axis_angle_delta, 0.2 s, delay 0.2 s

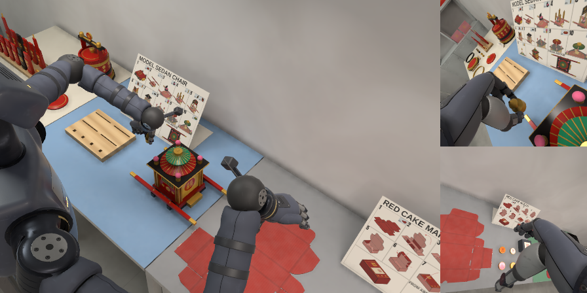R 541 -300 549, 0 0 -100, 100 0 0, 96, tips 15 -12 123, 21 106 124, 4 106 125, -13 107 122, -28 104 102. L 453 366 246, -1 1 -100, 7 -100 -1, 12, tips 15 -27 124, 15 -63 125, 6 -45 63, -11 -43 56, -22 -42 51. Camera 160 -680 1353, 34 59 -73, 89 -45 6

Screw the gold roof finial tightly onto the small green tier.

right position: 0.0 0.0 0.0; rotation: 0.96 0.10 -0.25 0.1
left position: 5.9 -6.9 3.4; rotation: -0.13 -0.17 -0.98 1.5; gripper: 0.0; thumb: 0.1 -1.4 -0.3; index: 0.2 1.5 -0.5; middle: 0.0 0.0 0.0; ring: 0.0 0.0 0.0; little: 0.0 0.0 0.0
